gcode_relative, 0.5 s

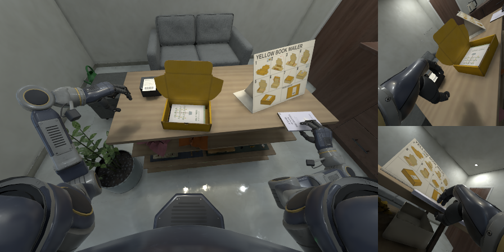R 482 -600 5, 86 4 -51, 50 3 86, 25, tips 15 29 124, 23 68 125, 6 69 125, -10 40 65, -21 39 59. L 494 279 172, 31 -28 -91, -67 61 -42, 52, tips 15 -13 124, 23 -80 125, 6 -80 125, -10 -40 66, -22 -39 60. Base. Head 0 54. Camera 105 -1 552, 58 0 -82, 0 -100 0

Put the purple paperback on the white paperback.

T1 G91 G1 X3.6 Y0.4 Z-0.1 A0.0 B0.0 C0.0 S0.0
T1 M100 (thumb) 1.6 13.9 -4.3
T1 M100 (index) -0.8 -11.1 -2.2
T1 M100 (middle) 0.0 -10.1 -2.1
T1 M100 (ring) 0.3 0.5 -1.5
T1 M100 (little) -0.1 0.0 -2.0
T2 G91 G1 X0.0 Y0.0 Z0.0 A0.0 B0.0 C0.0 S52.0
